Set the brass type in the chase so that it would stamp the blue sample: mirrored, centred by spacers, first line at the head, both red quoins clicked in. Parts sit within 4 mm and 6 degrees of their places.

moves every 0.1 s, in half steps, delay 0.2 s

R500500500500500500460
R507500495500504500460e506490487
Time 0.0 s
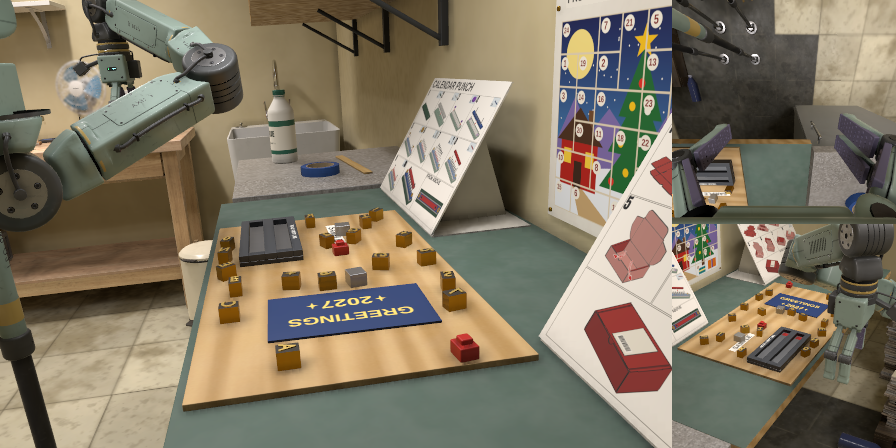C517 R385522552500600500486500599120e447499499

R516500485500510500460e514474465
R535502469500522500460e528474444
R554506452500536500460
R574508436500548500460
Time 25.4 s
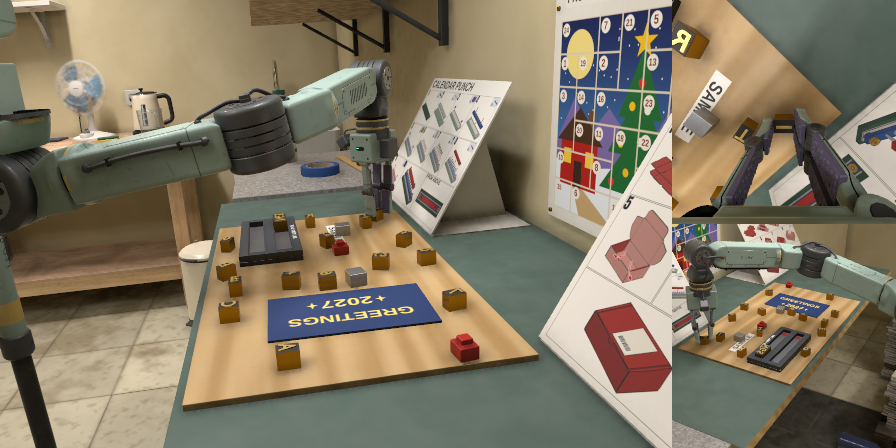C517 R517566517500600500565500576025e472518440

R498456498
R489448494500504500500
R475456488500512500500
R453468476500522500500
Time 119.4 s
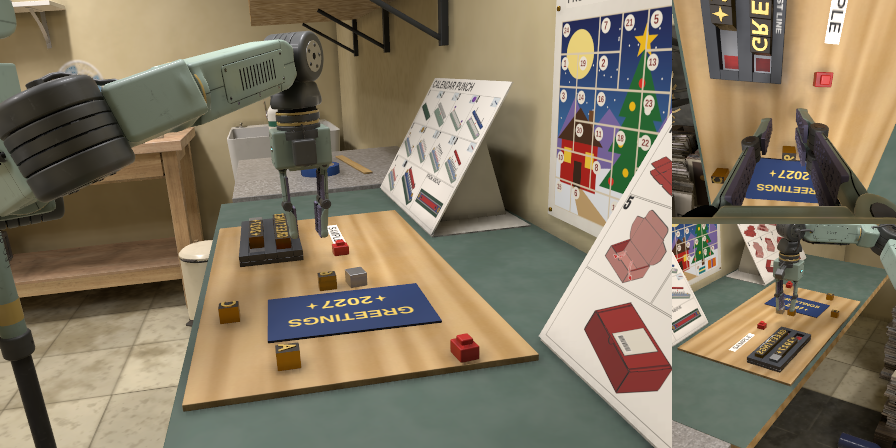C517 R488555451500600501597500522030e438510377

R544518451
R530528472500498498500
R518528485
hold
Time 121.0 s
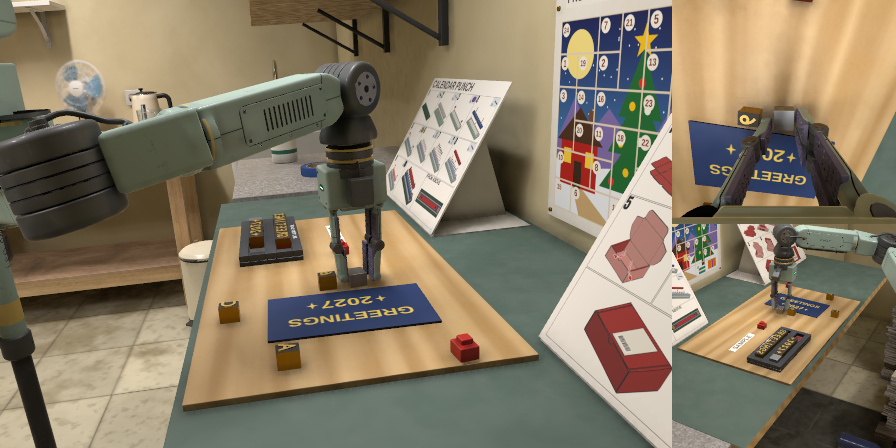C517 R504566434500600501596500528030e437517374

R500496500
R500478500
R498456500500500500496
R489450508
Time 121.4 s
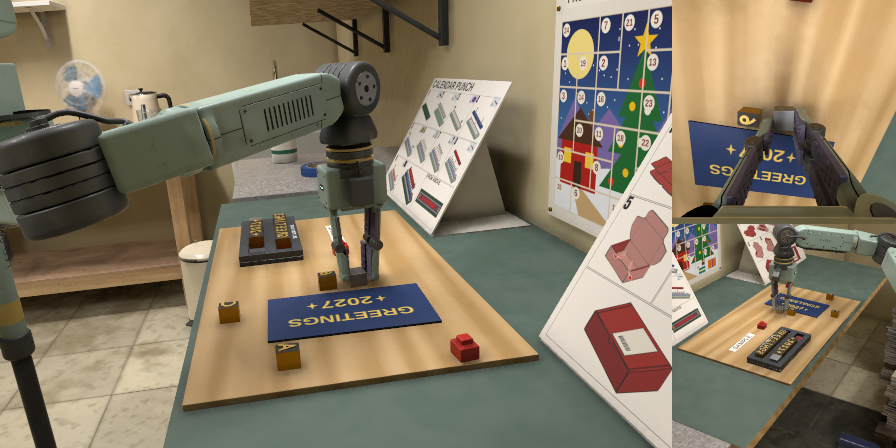C517 R504566434500600501596500528025e437517374

R477456520500502500500
R458470538498504500500
R439478556500506500500
R422486573500508500500
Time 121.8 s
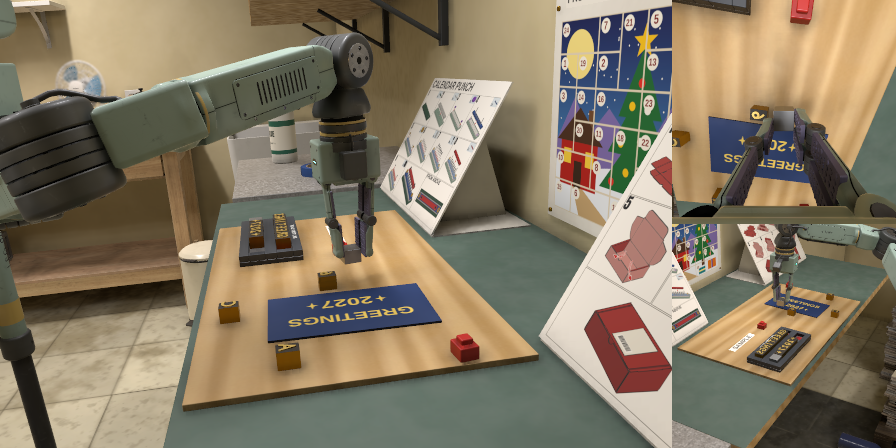C517 R501557436501600501596499528025e437512375

R407494584500510502500
R400500589499510506500
R404504587500510510500
R418508576500510512500
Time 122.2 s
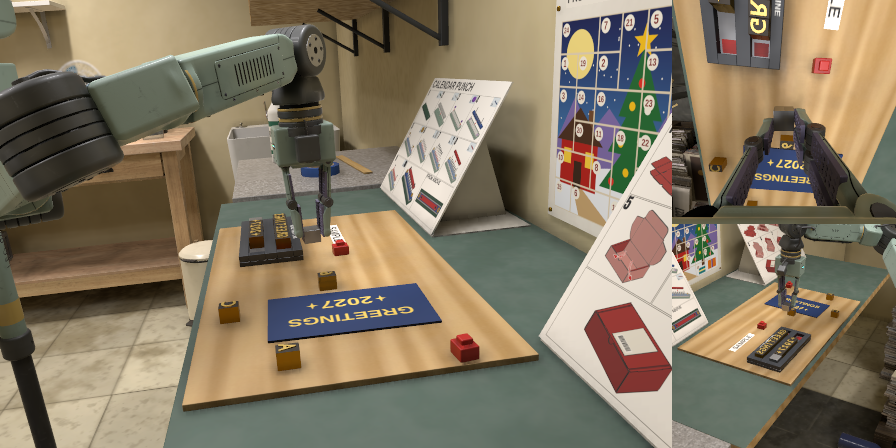C517 R485553451501600500598499522025e437507376

R434512561501508514500
R455512541501504514500
R472512525500502512500
R487522517
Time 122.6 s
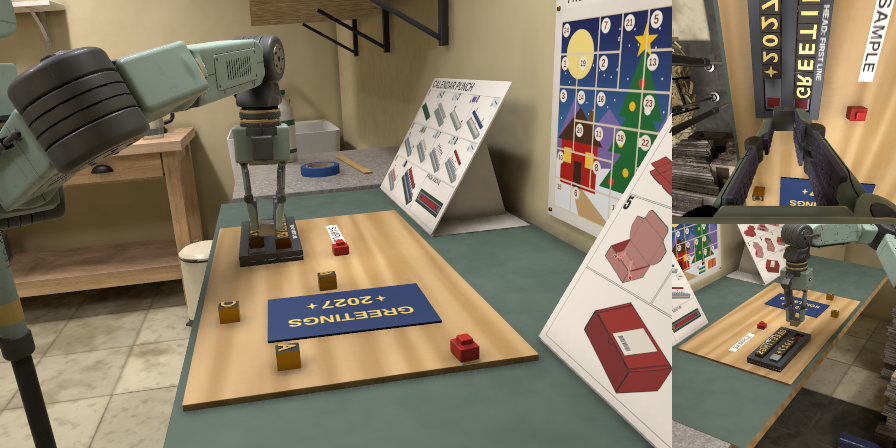C517 R467555467494600499599506515025e442503382

R496530513
R499522508
hold
hold
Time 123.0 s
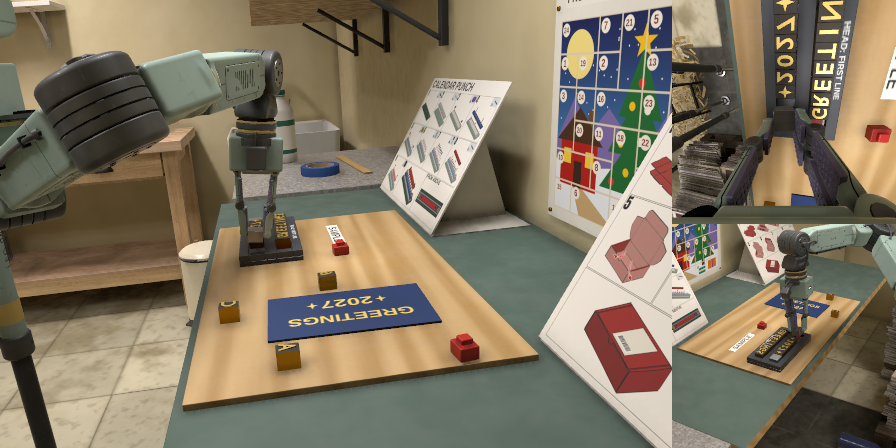C517 R463560471488599498598512514025e445505385

hold
R500502502
R499504506500502500500
R499506508
R501508506
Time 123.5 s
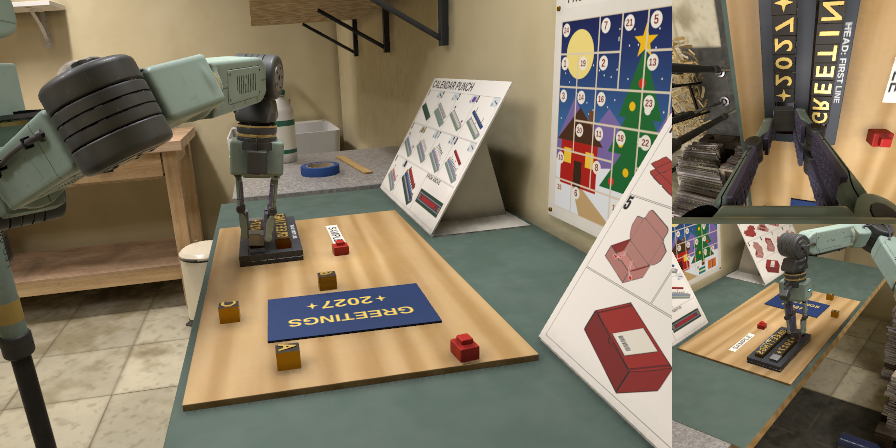C517 R463561472488599499598512514025e446505385

R501508504500500498500
R498508502503500491500
R496510501503500485500
R496510499503500483500
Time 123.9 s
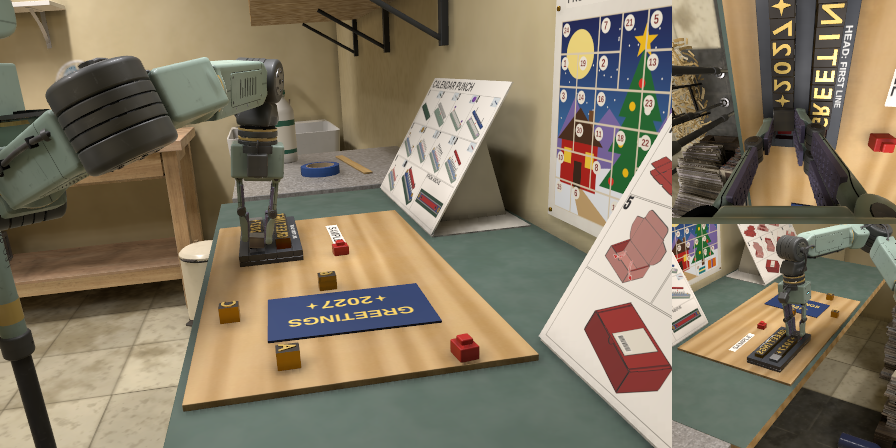C517 R463562473489599499598511514025e447505386

R498508500502500487500
hold
R500500500
hold
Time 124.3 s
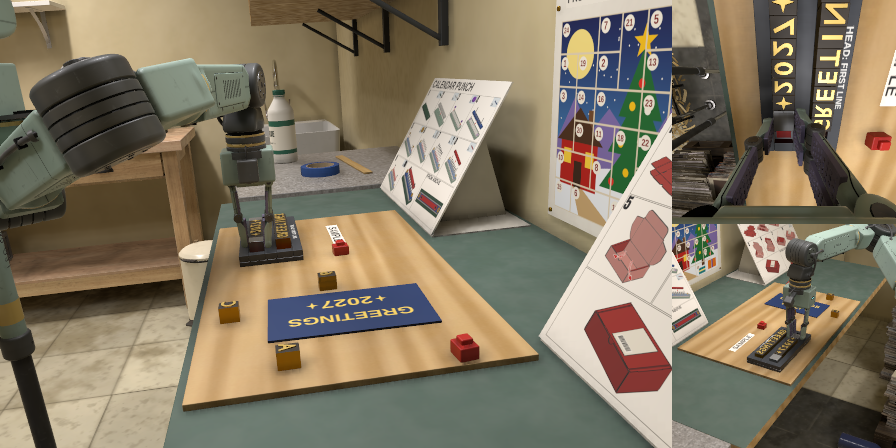C517 R462564473500600501599500514025e444505384

hold
R500500500500500500510
R500500500500500500506
hold
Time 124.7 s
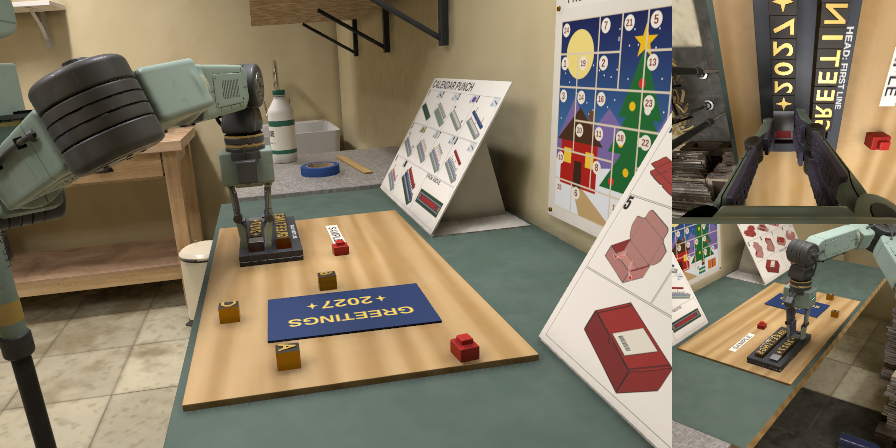C517 R462564473500600501599500514025e444505384

hold
R500492500
R500478500
R506468499500500500503
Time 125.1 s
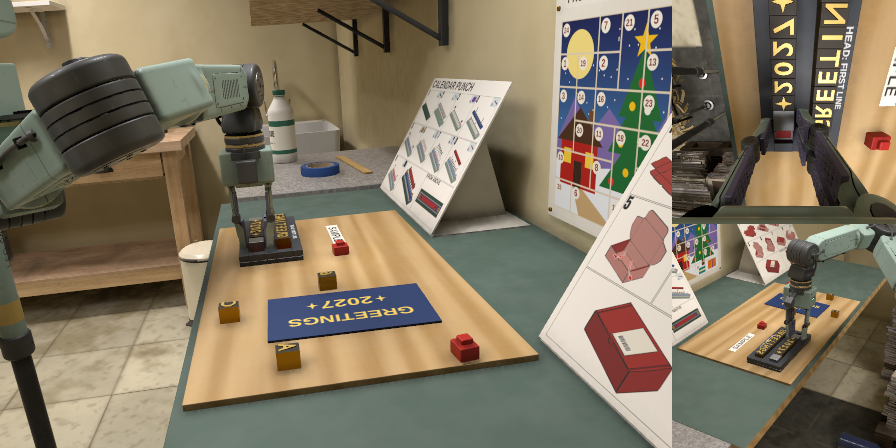C517 R462564473500600501599500514031e444505384

R518470497
R536478496498498500500
R560486495
R584492493500496500500
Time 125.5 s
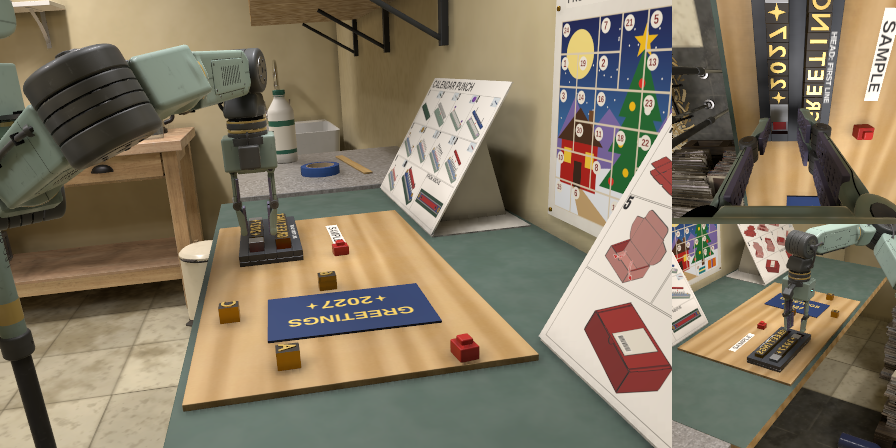C517 R465558473500600501599500514034e444503384

R606498489500494500500
R606502489500494498500
R590506492500496498500
R566514494
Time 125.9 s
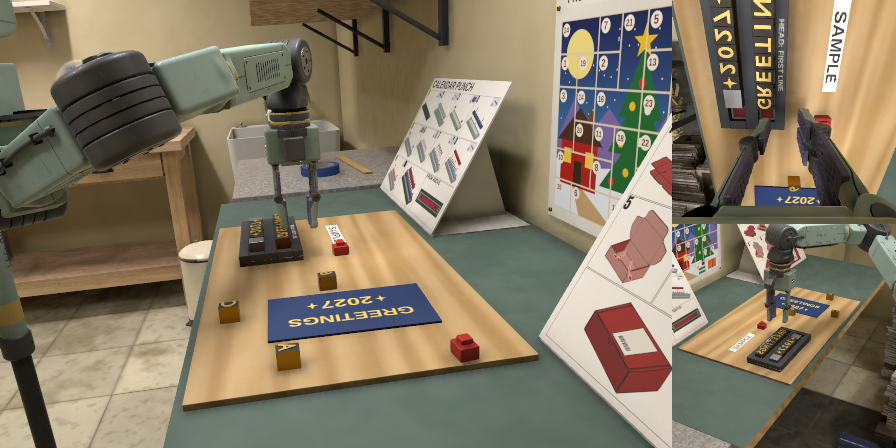C517 R484557471499600500598501517034e448504388

R544524496500498498500
R524526498
R510514498
R502504500
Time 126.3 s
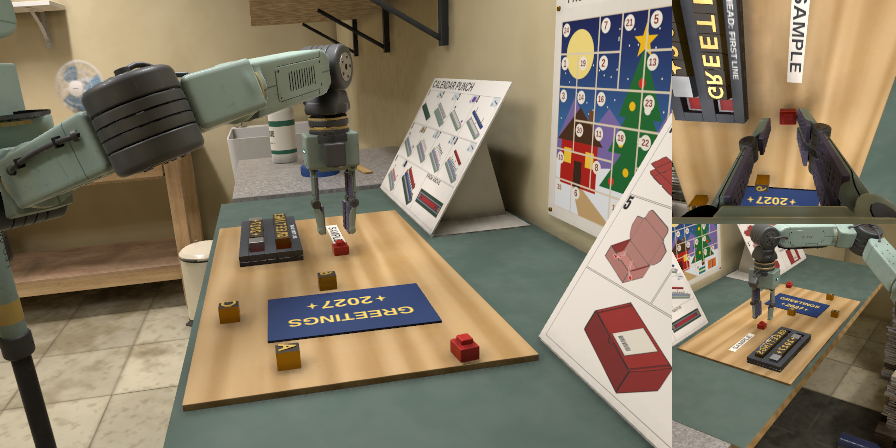C517 R497560470499600500598501519034e452507392

hold
hold
R500514500
R500526500500502500500
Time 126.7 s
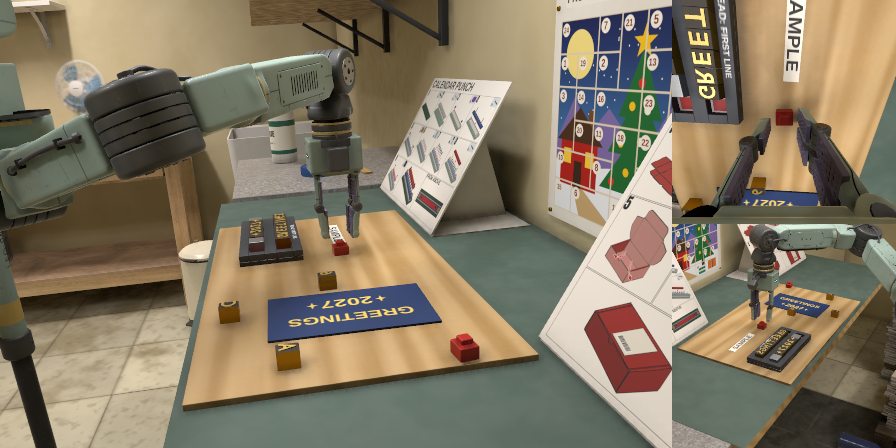C517 R498561470500600500598500519034e452508392

R500528500
R502518502500500500488
R500508500
R500502500
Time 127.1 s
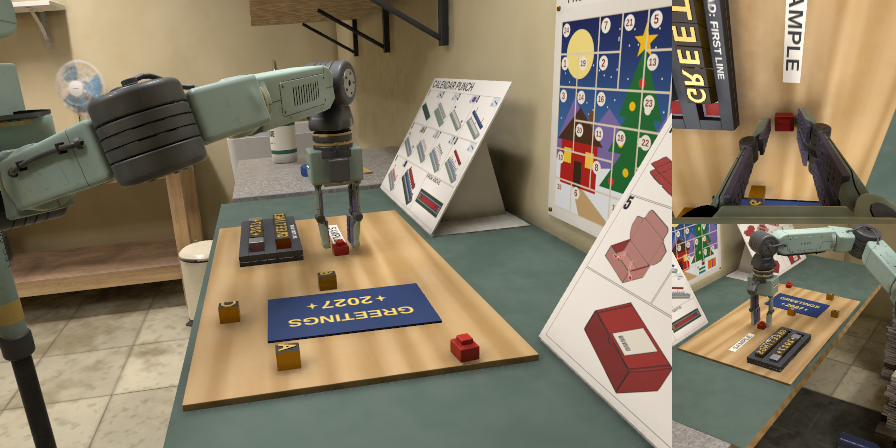C517 R498566470500600500598500519034e453510391

hold
hold
R500500500500500500496
R500496500
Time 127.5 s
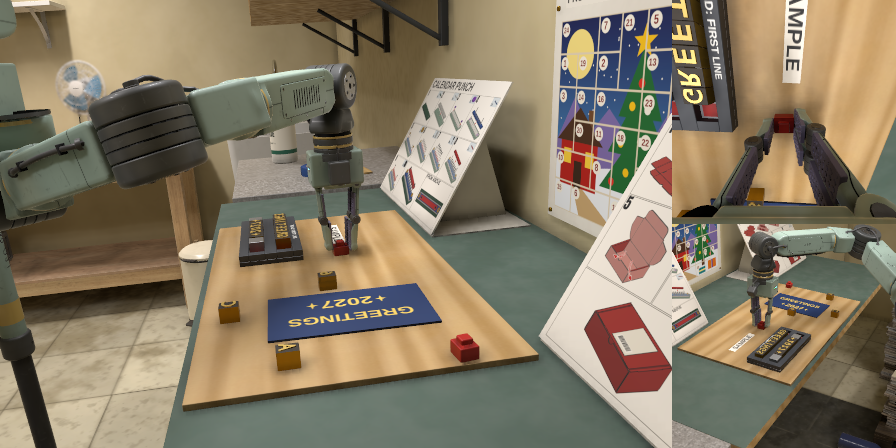C517 R498567470500600500598500519025e453511391

R500478500
R498456500
R487450498
R473458497500502500500
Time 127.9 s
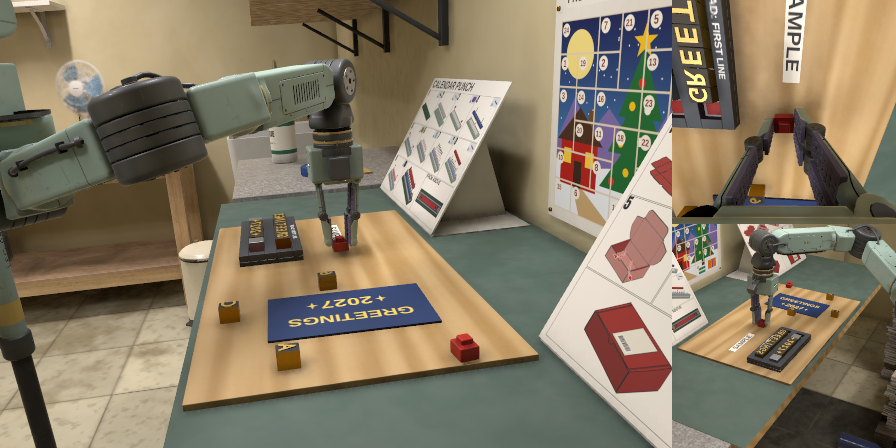C517 R498563470500600500598500519025e453510392

R449472497499504504500
R428484495499504508500
R424496494498504511500
R430504494498504513500
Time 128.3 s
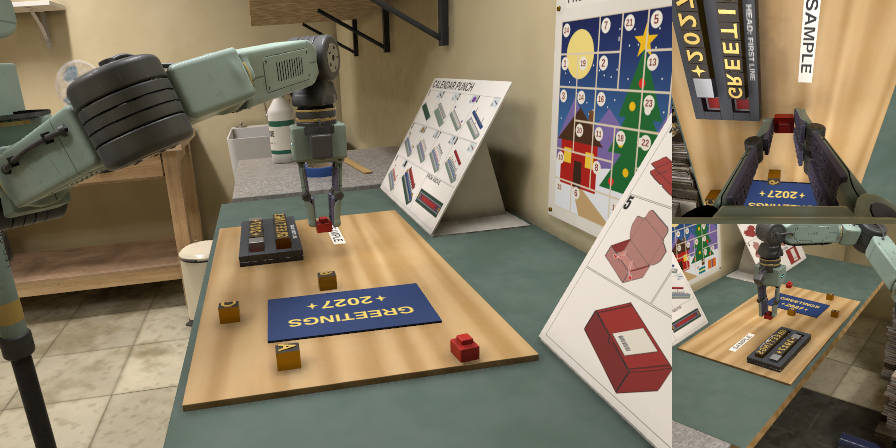C517 R490556469499600500599501517025e450505390

R449508497498504513500
R467510500498502513500
R483520505
R494530509
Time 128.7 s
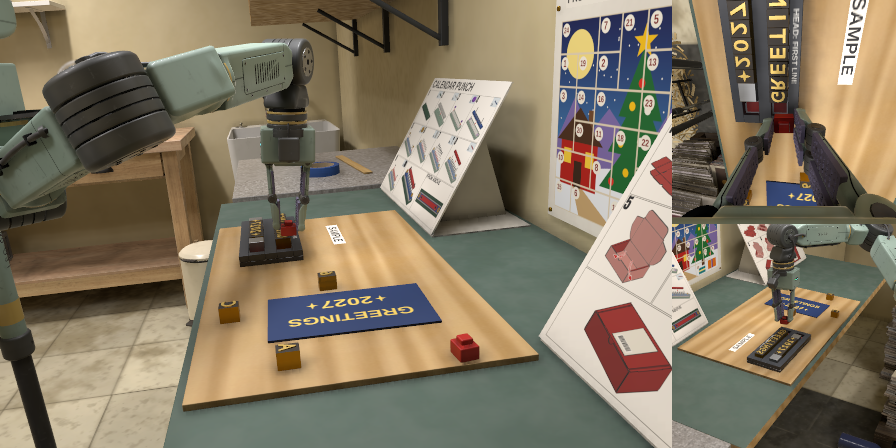C517 R477556468492600499599508514025e446504386

R499522508
R501508504
hold
hold
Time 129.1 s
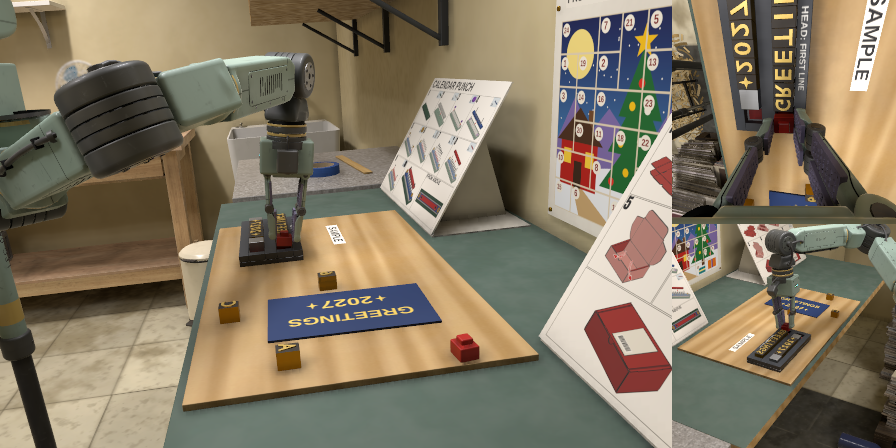C517 R475561470488599498598512514025e448506387

R500500500
R499502504
R499506506
R501508504
R502508500502502498500
R498508498502502489500
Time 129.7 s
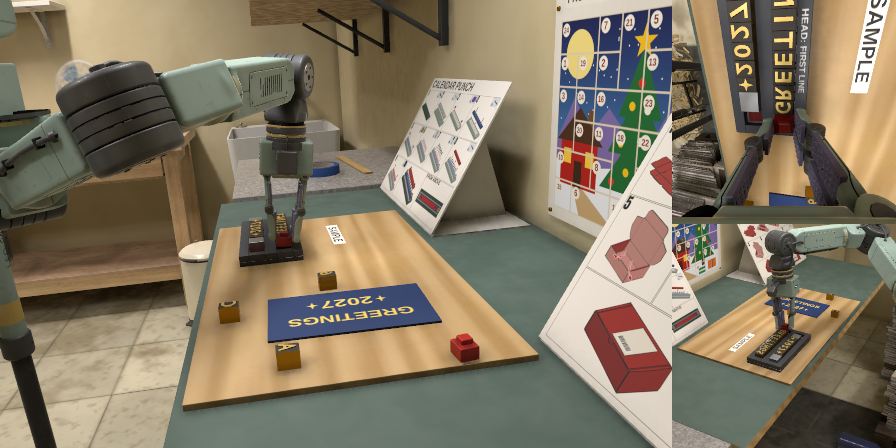C517 R475561470489599498598512514025e448507388

R498510498503500483500
R498510498503500483500
R498508500502500489500
hold
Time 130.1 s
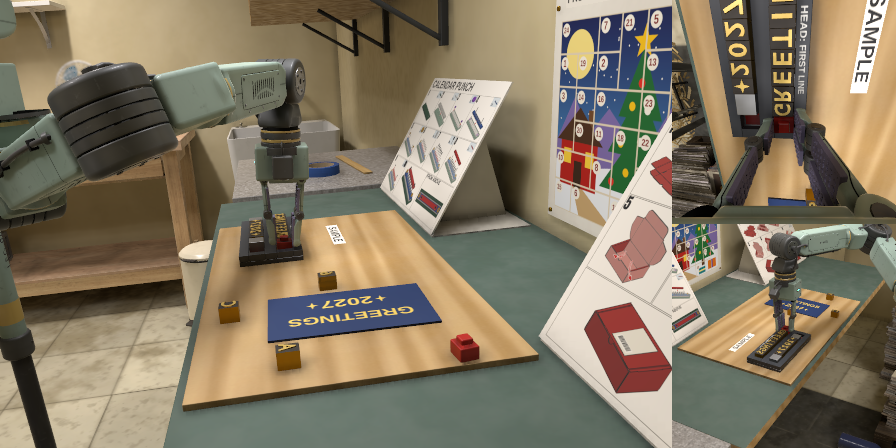C517 R475563470495600500599505514025e447507386

R500500500
hold
R500500500500500500510
R500500500500500500506
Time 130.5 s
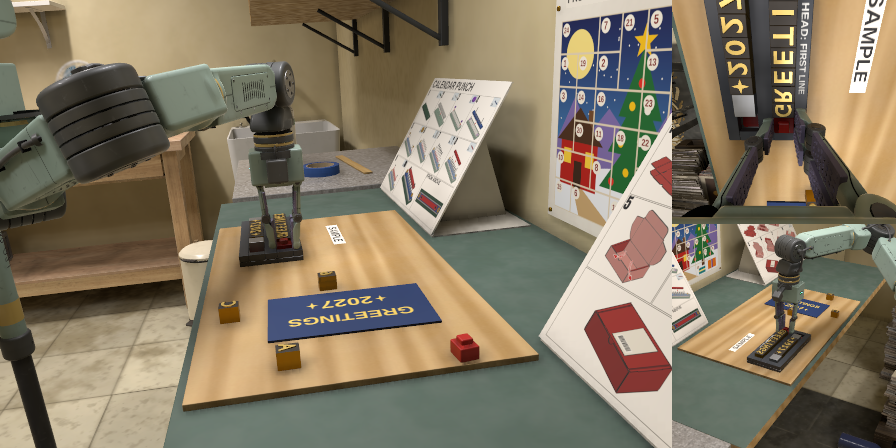C517 R474564470500600500599500514025e445507384

hold
hold
hold
R500490500
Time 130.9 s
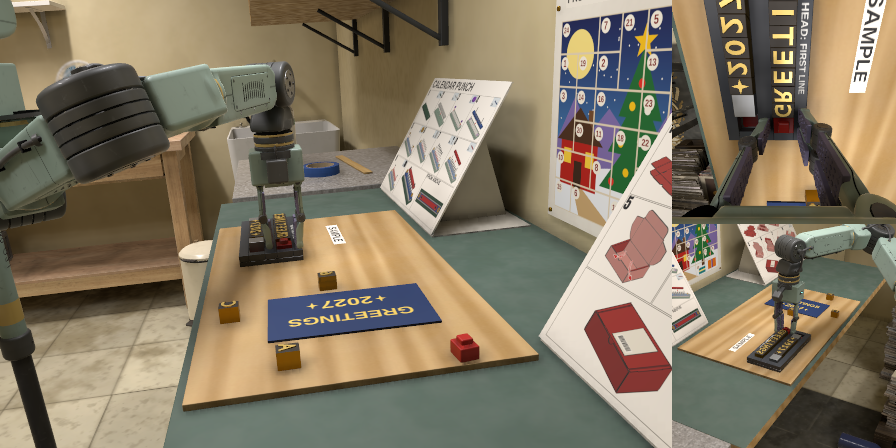C517 R475564470500600501599500514035e445507384

R500474500500500500478
R508474501
R518488501
R518500499
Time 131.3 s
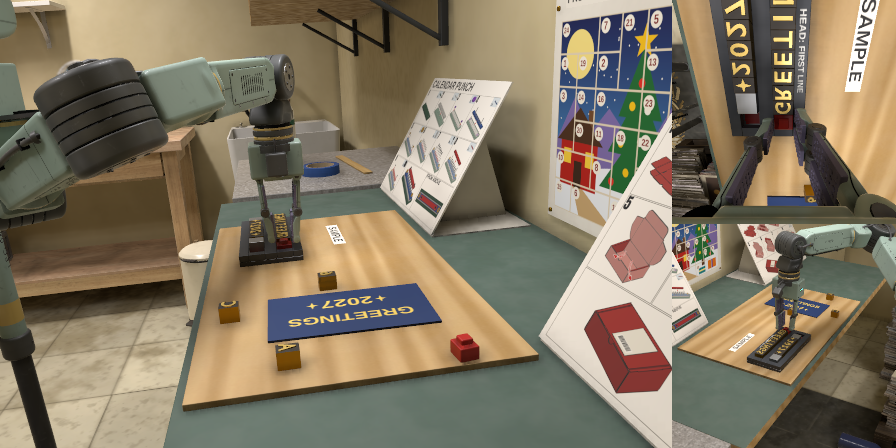C517 R475561470500600501599500514022e445506384

R508506499
R502512500
R500520502
R500524500
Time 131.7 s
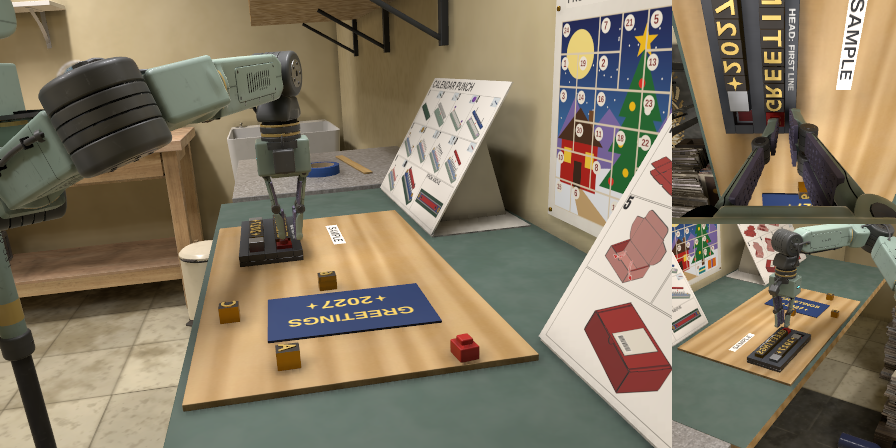C517 R477561470500600501599500514013e446505385

R500532500
R502534500
hold
R502532502
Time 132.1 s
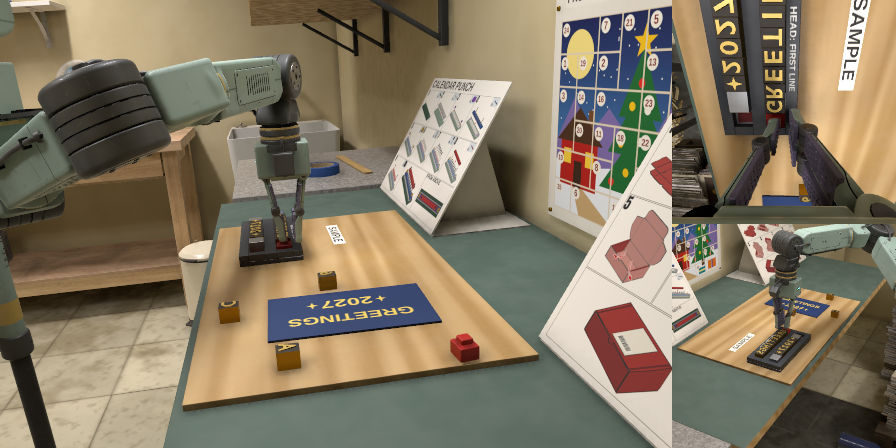C517 R477562470500600501599500514012e446506385

hold
hold
R502518502
R502500502
R498492500
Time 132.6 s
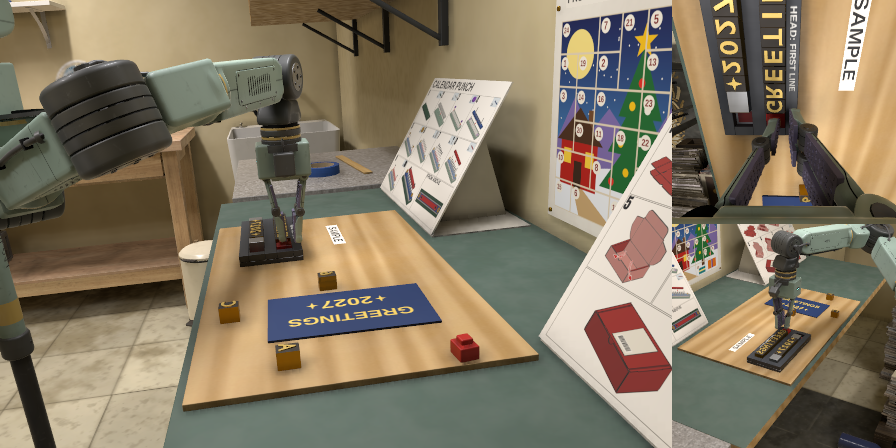C517 R477562470499600500599501514012e446506385

R490490500501500496513
R486494499
R486498501500500500518
R490500502
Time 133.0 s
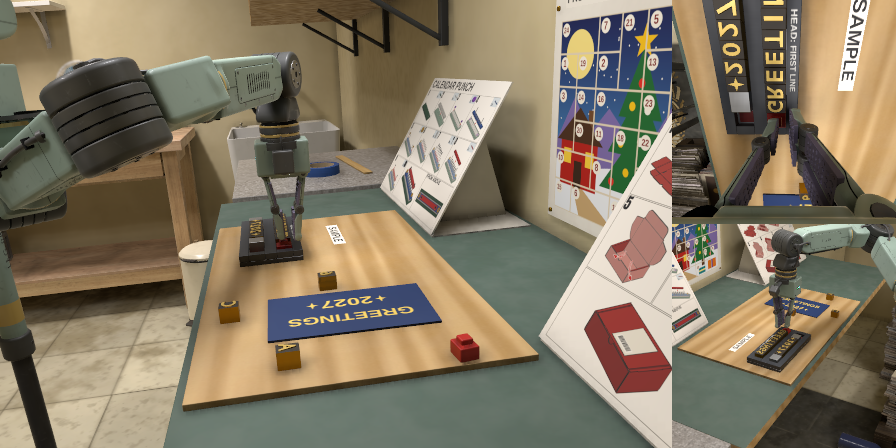C517 R477561470499600500599501514013e445505385

hold
hold
hold
R500508500
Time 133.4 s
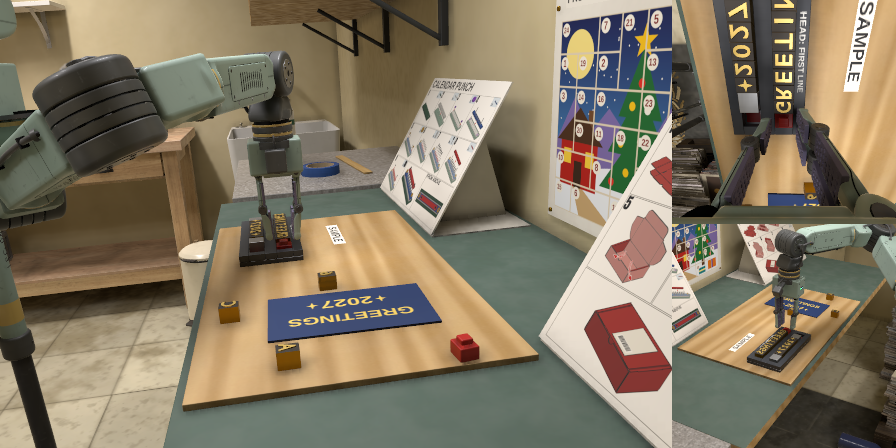C517 R474560470500600500599500514031e445505384

R500520500
R500522500
R500516500
hold
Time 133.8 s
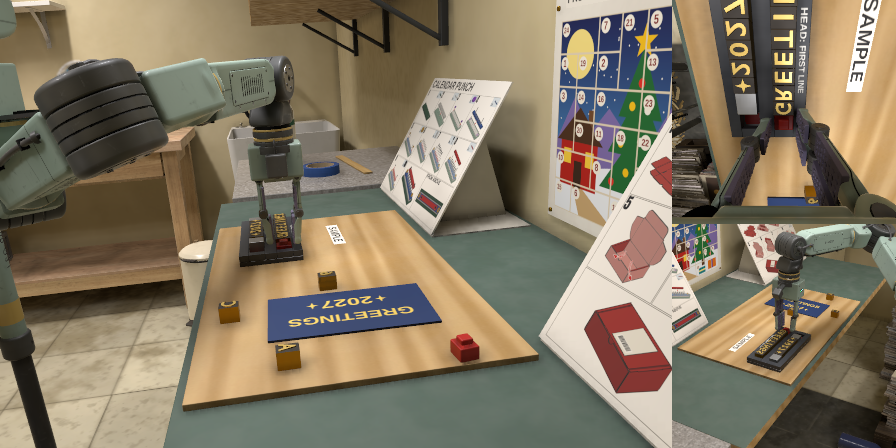C517 R474563470500600500599500514031e445506384

R500502500
R500500500500500500491
hold
hold
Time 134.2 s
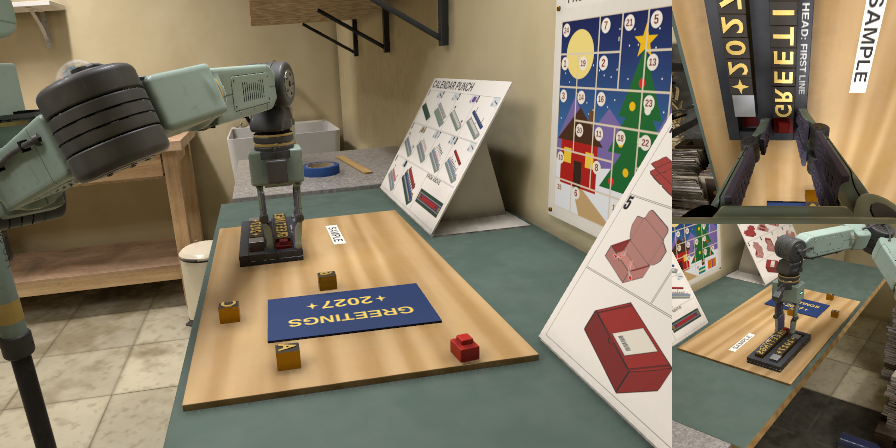C517 R474564470500600500599500514031e445507384

hold
hold
R500498500500500498496
R500496500
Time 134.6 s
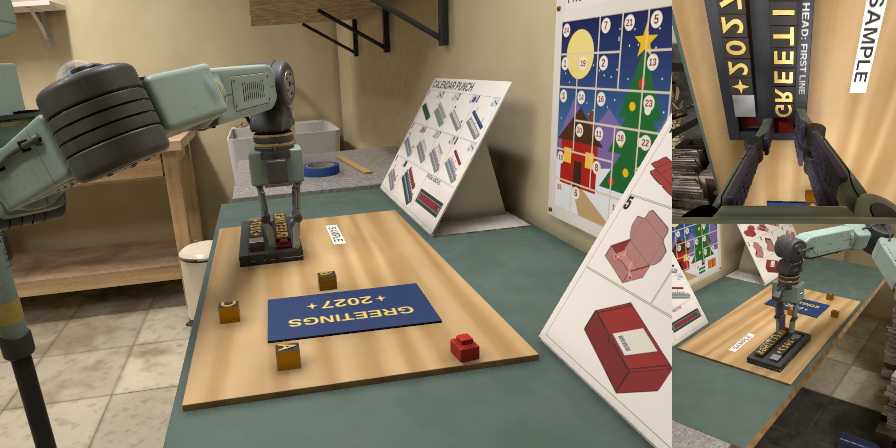C517 R474564470500600500599500514025e445507384

R500494500500500500500
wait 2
R500498500
R500500500500500500510
R500500500500500500506
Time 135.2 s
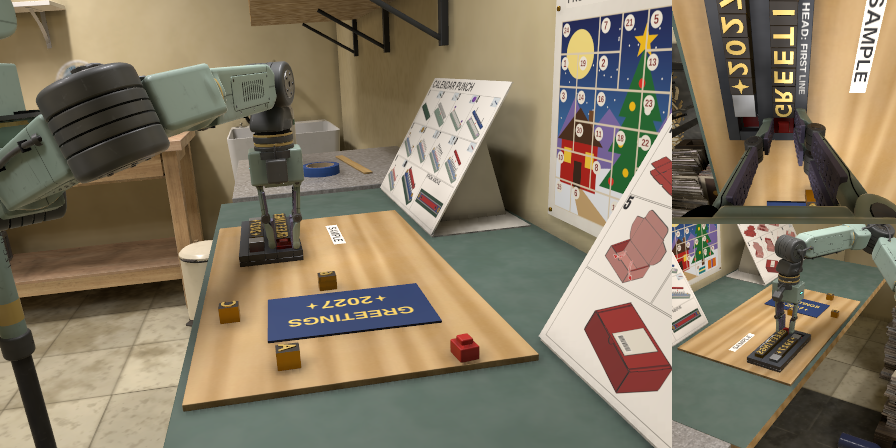C517 R474564470500600500599500514025e445507384

hold
R500502500
R500498500
R500484500
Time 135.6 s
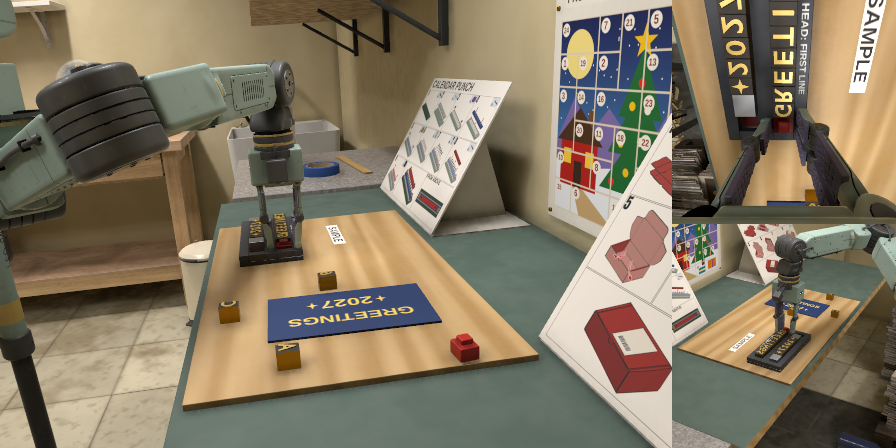C517 R474564470500600500599500514031e445507384

R502470498500502500503
R506468489500506500500
R514472475500512500500
R528480454500522500500
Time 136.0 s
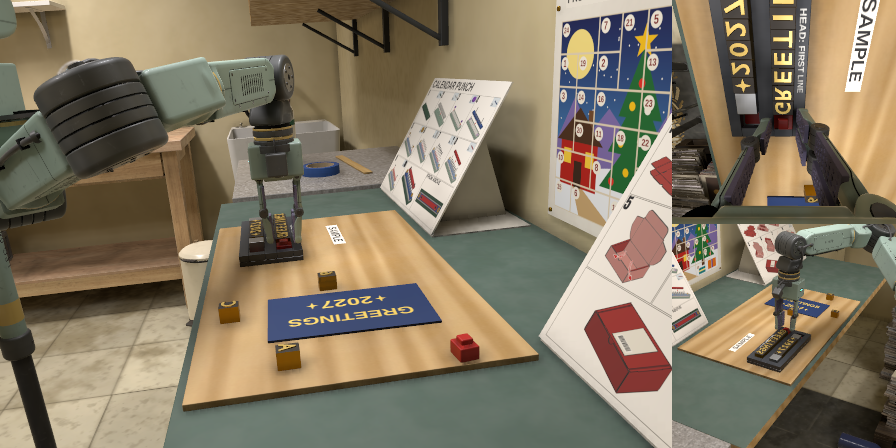C517 R475561470500600500599500514031e445505384

R543486433500530500500
R553488413500540500500
R561488401500546500500
R566490393500550500500
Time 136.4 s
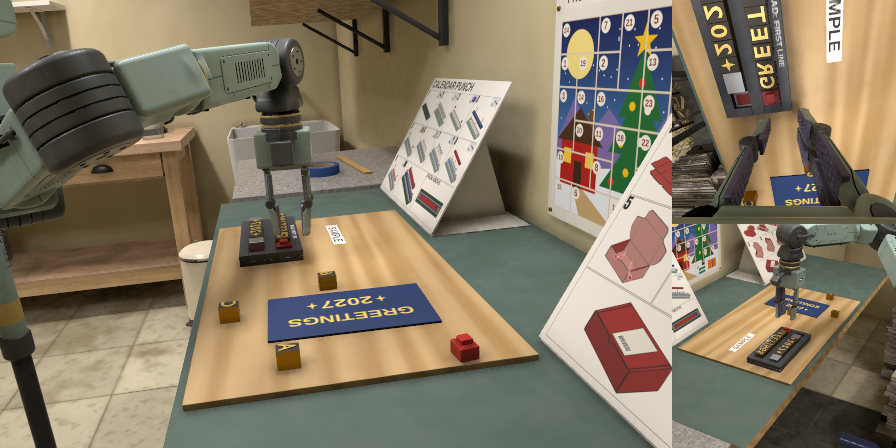C517 R481556461500600501600500498034e439504380

R564494395500550500500
R566496393498550500500
R566498394498550500500
R568500394498550498500
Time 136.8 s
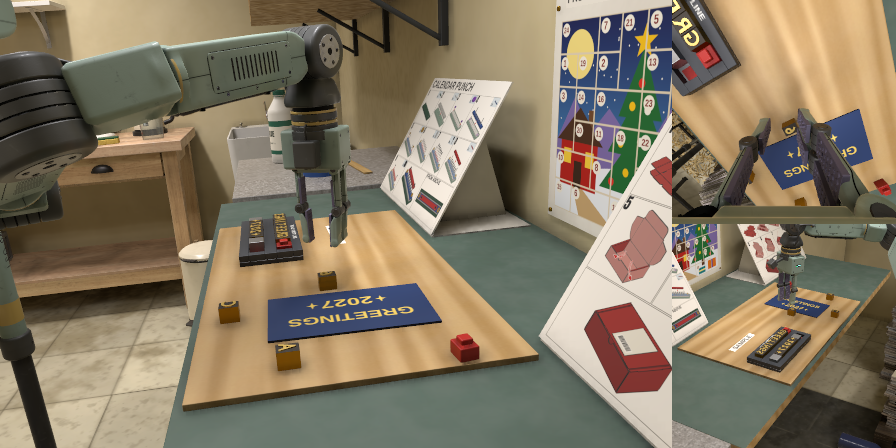C517 R494554439500600501593501463034e431504374

R566504394498550498500
R565506397498550498500
R567508396500550498500
R567510396500548498500
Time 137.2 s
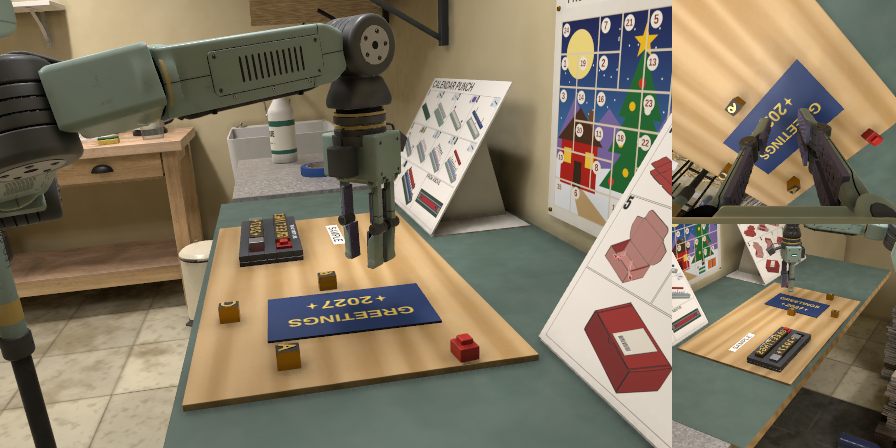C517 R509554416500600501573501432034e430504373

R565512399498546500500
R557514412498542500500
R545516433498534498500
R531524456498522498500
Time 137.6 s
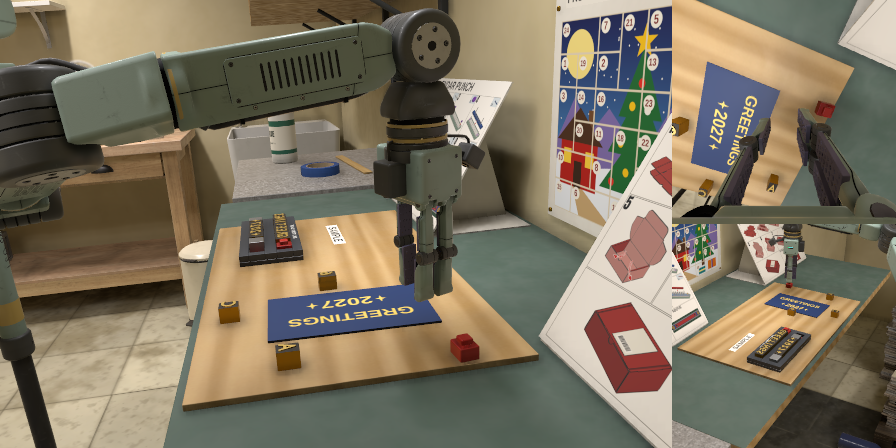C517 R523556393499600501544501410034e435506375

R520530474498512498500
R510522490498506498500
hold
R500500502
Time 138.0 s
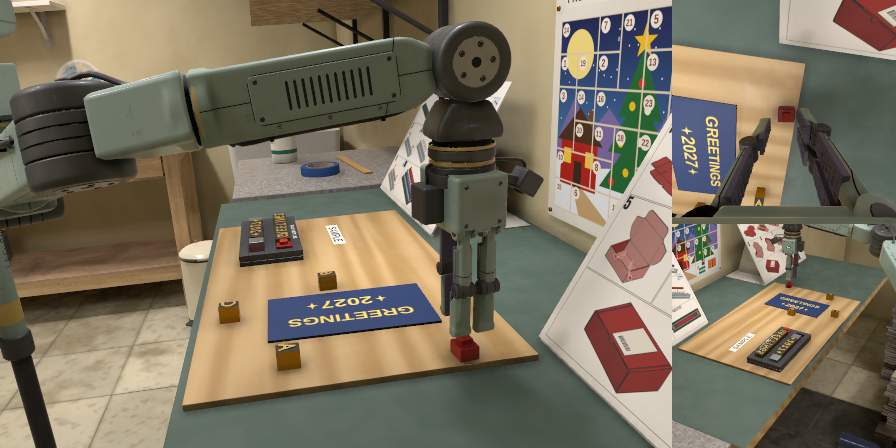C517 R530561382499600501526501404034e441510378

hold
R500504500
R500514500
R500524500502498500500
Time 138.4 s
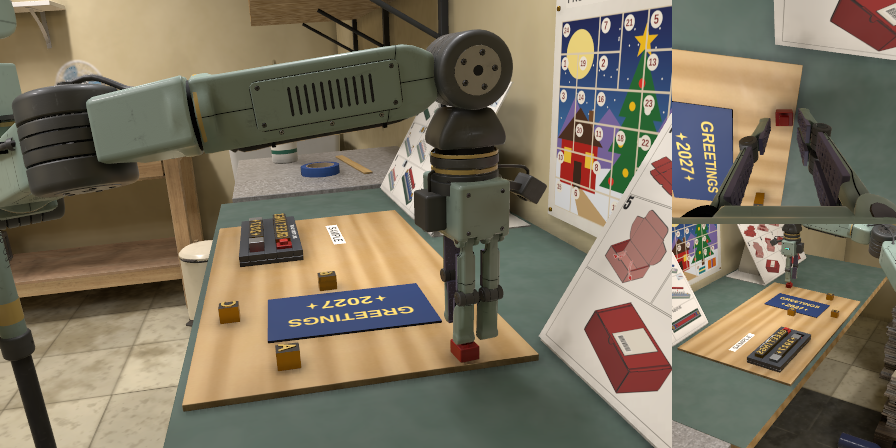C517 R530562382500600500525500403034e441510378

R500524500
R500518500500500500488
R500510502
hold
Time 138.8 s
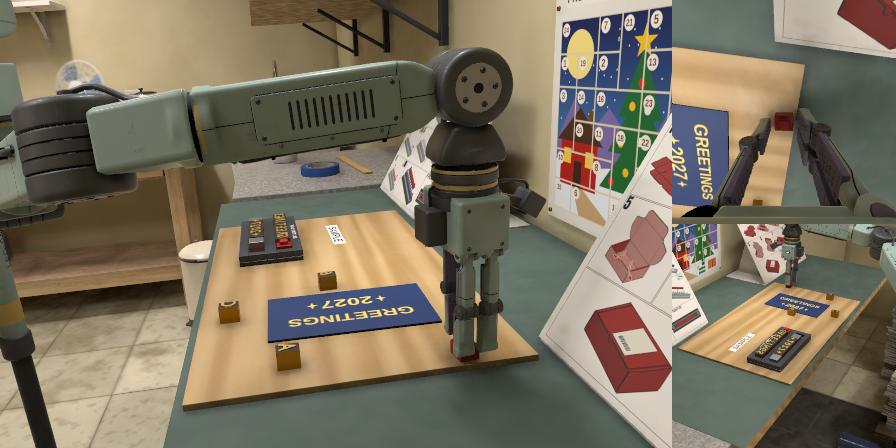C517 R530566382500600501526501403034e440512378

hold
R500496500
R498476500
R498456502500498500496
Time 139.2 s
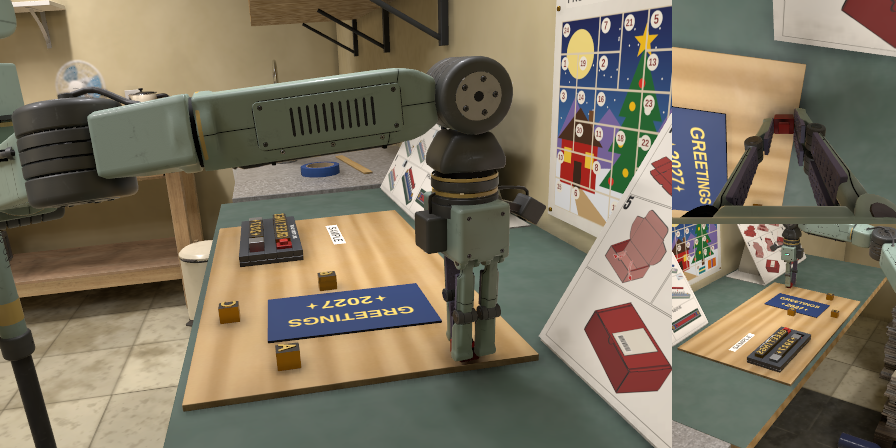C517 R530567382500600500526500403025e440513377

R492448510500494500500
R482456522500490500500
R467468543500480500500
R453476563500468500500
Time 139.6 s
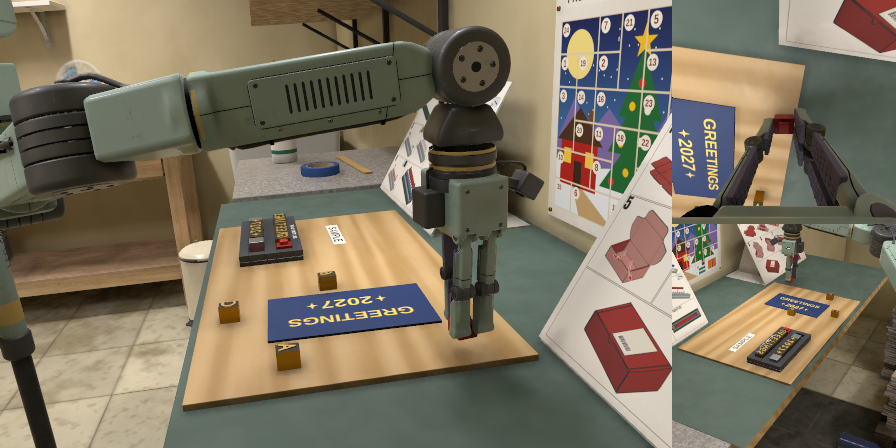C517 R530559383500600500528500404025e440509378

R436482585500458500500
R426486597500454500500
R423490599502452502500
R421494602503450504500
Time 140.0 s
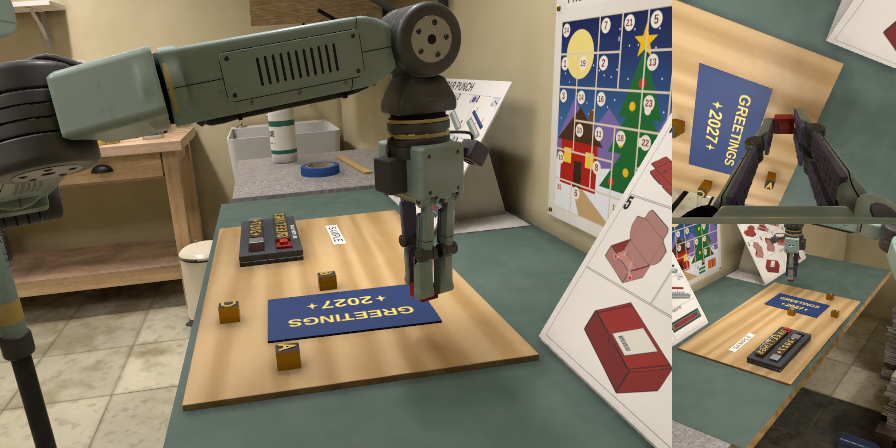C517 R522554393501600500544499410025e432504374

R423496601500450502500
R421498604500448502500
R421500604502448502500
R423502601502450502500
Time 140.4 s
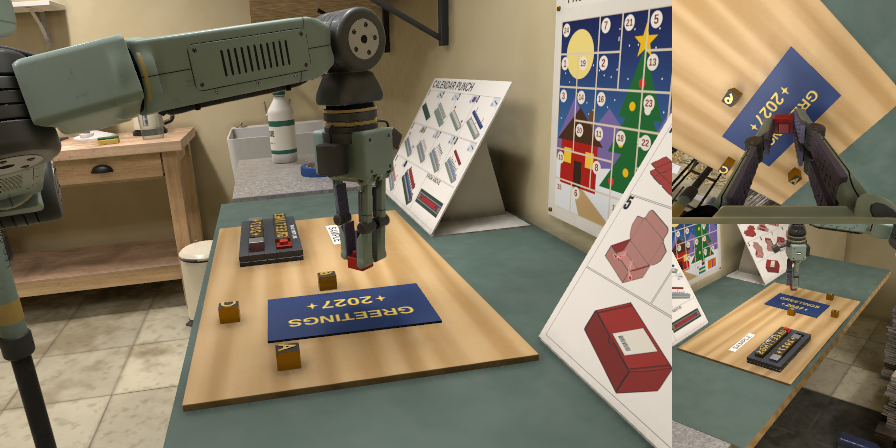C517 R503552417501600500576499435025e426502371

R423504601500450502500
R421506604500450502500
R423510603503450506500
R424512599504452511500
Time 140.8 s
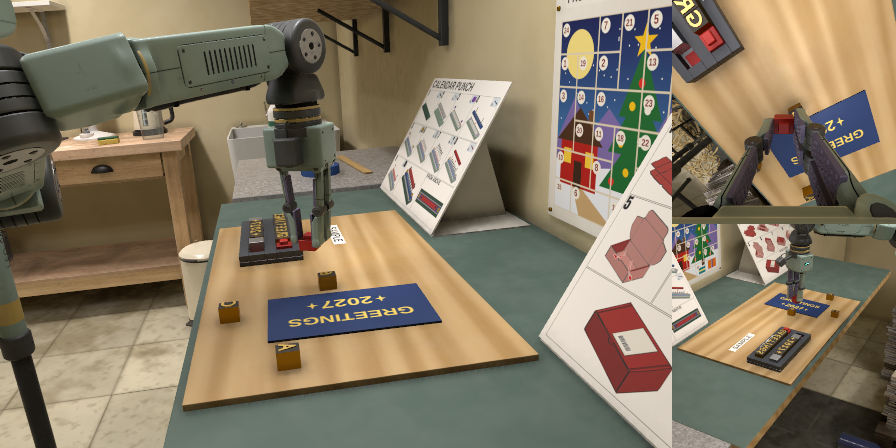C517 R485553439501600500595499468025e426502371

R436512585502460512500
R447510568500466512500
R465510545500478512500
R479512528500486512500
